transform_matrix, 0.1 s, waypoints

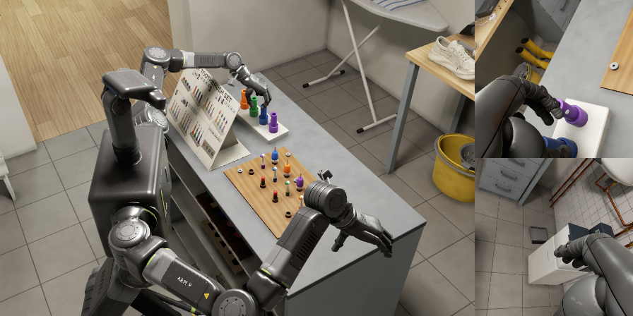R 559 -235 389, 0 0 -100, 100 0 0, 96, tips 15 -12 123, 21 106 124, 4 106 125, -13 107 122, -28 104 102. L 375 653 165, 1 3 -100, -99 17 0, 31, tips 15 -24 124, 24 -70 125, 7 -70 126, -10 -40 65, -22 -40 58. Base. Camera 255 -985 1398, 1 73 -68, 100 -4 -3
right matrix: 0.001 1.000 0.001 0.559 1.000 -0.001 -0.003 -0.235 -0.003 0.001 -1.000 0.389; gripper: 0.096; thumb: 0.015 -0.012 0.123; index: 0.021 0.106 0.124; middle: 0.004 0.106 0.125; ring: -0.013 0.107 0.122; little: -0.028 0.104 0.102
left matrix: -0.167 -0.986 0.008 0.375 -0.985 0.167 0.029 0.653 -0.030 -0.003 -1.000 0.165; gripper: 0.031; thumb: 0.015 -0.024 0.124; index: 0.024 -0.070 0.125; middle: 0.007 -0.070 0.126; ring: -0.010 -0.040 0.065; little: -0.022 -0.040 0.058
base: 0.000 0.000 0.000

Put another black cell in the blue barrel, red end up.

right matrix: 0.000 1.000 -0.001 0.559 1.000 0.000 0.000 -0.235 0.000 -0.001 -1.000 0.389
left matrix: -0.458 -0.889 0.011 0.383 -0.889 0.458 0.018 0.572 -0.021 -0.002 -1.000 0.166; middle: 0.007 -0.070 0.125; ring: -0.010 -0.040 0.066; little: -0.021 -0.039 0.059
